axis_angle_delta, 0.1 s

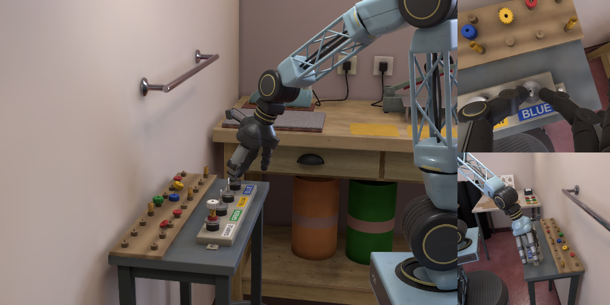R 499 -359 60, 38 -20 -90, -47 -88 0, 15, tips 0 -21 175, 30 112 167, 0 17 177, -30 112 167. Camera 495 1294 607, 2 -96 -28, -100 -2 0

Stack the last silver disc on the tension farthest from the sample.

position: 0.0 0.0 0.0; rotation: 0.01 0.00 1.00 0.9; gripper: 2.8; thumb: 0.0 -0.6 0.0; index: 0.0 1.1 -0.9; middle: 0.0 0.7 0.0; ring: 0.0 1.3 -1.0
